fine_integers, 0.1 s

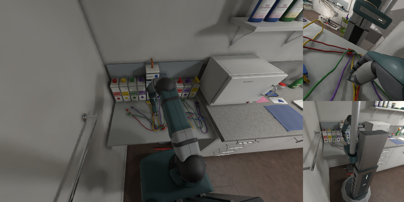R 514 18 887, -3 -24 -97, -97 22 -3, 0, tips 15 37 124, 16 57 125, 6 44 74. Base. Head -10 49. Camera 17 160 1661, 64 -11 -76, -17 -99 0
51368,1788,88699,18369,-23165,2642,0,1524,3652,12418,1606,5704,12511,597,4389,7444,0,0,0,-1689,8609

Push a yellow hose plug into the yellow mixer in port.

51303,1402,86889,18263,-23239,2631,0,1518,3661,12418,1588,5796,12567,567,4381,7388,0,0,0,-1712,8611
